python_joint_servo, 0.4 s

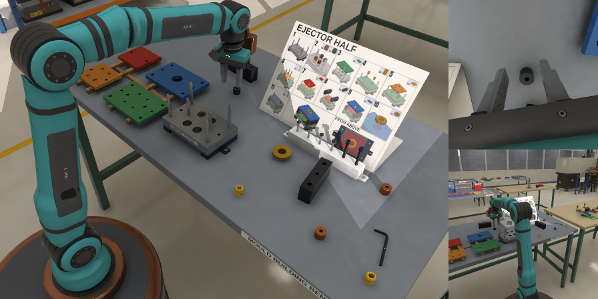R joints -4 6 96 0 77 -19, 717 46 72, -1 0 -100, -39 92 0, 43. Base. Camera 14 -788 793, 46 56 -69, 78 -62 1
arm.servo_j([-0.072, 0.111, 1.683, -0.003, 1.350, -0.332])
arm.gripper.move(0.043)
base.move(0.000, 0.000, 0.000)

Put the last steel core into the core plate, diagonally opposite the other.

arm.servo_j([-0.086, 0.179, 1.651, -0.001, 1.308, -0.308])
